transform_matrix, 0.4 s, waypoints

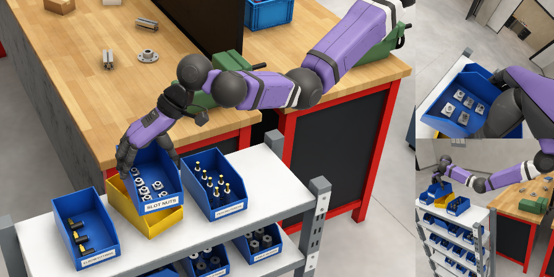R 717 84 1385, 1 5 -100, 99 -11 1, 93, tips 15 -10 122, 22 105 118, 4 100 123, -12 106 119, -28 102 98. Base. Camera 1073 996 2246, -38 -69 -62, -88 47 2
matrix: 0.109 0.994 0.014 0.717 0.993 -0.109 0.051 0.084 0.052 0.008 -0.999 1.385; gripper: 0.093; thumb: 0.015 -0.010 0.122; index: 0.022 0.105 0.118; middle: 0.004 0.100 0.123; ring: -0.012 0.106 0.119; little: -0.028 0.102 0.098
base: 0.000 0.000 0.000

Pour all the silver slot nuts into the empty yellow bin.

matrix: 0.318 0.947 0.055 0.745 0.926 -0.322 0.199 0.087 0.206 -0.012 -0.979 1.404; gripper: 0.082; thumb: 0.014 0.023 0.122; index: 0.021 0.080 0.123; middle: 0.005 0.089 0.124; ring: -0.012 0.099 0.122
